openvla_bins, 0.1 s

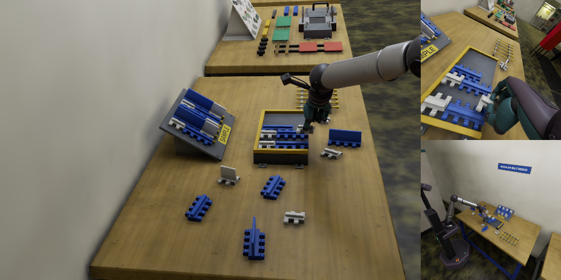R 294 -32 1509, -15 88 44, 31 -39 87, 0, tips 18 36 106, 18 58 108, 6 45 63, -10 43 56, -22 42 51. Base. Camera 766, -8 -89 -45

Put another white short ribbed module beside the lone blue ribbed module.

128 121 145 127 122 126 0 128 128 128 128 128 128 128 128 128 128 128 128 128 128 128 128 128 128
